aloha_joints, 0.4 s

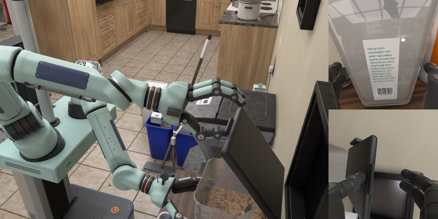R joints 39 19 48 101 22 -13 -48, 800 -273 484, 97 19 -18, 18 3 98, 80, tips 0 -52 176, 15 50 178, -15 50 178. L joints -61 84 -28 75 80 -55 78, 757 -271 130, 99 -7 -14, -7 -100 0, 152, tips 0 102 170, 15 -102 171, -15 -99 173. Torso joints 516. Camera 837 -884 861, -27 81 -52, 95 32 0
[-1.070, 1.468, -0.490, 1.310, 1.395, -0.952, 1.364, 1.00, 0.000, 0.102, 0.170, 0.015, -0.102, 0.171, -0.015, -0.099, 0.173, 0.686, 0.327, 0.837, 1.757, 0.383, -0.224, -0.843, 0.52, 0.000, -0.052, 0.176, 0.015, 0.050, 0.178, -0.015, 0.050, 0.178, 0.516]

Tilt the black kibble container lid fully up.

[-1.069, 1.468, -0.490, 1.307, 1.395, -0.950, 1.362, 1.00, 0.000, 0.088, 0.176, 0.015, -0.090, 0.176, -0.015, -0.088, 0.177, 0.599, 0.458, 0.835, 1.584, 0.346, -0.326, -0.848, 0.51, 0.000, -0.050, 0.176, 0.015, 0.051, 0.178, -0.015, 0.051, 0.178, 0.516]
